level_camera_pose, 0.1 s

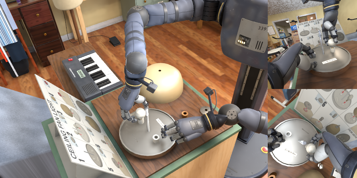R -42 684 611, 35 91 21, -79 41 -46, 49, tips 15 15 124, 24 79 126, 6 78 125, -10 40 63, -22 39 56. L 57 718 535, -65 74 18, 72 52 46, 19, tips 16 -30 124, 24 -64 125, 6 -64 125, -10 -40 66, -22 -39 59. Camera 778, -6 67 74, 100 9 0
R489671403535591521421541454049t500500500i500500500m500500500r500500500l500500500 L514680384435574518572552546019t500500500i500500500m500500500r500500500l500500500

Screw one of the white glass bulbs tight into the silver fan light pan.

R489671402521591535452541422046t500503500i500497499m500497500r500500502l501500502 L514682383436574518572551546039t492520501
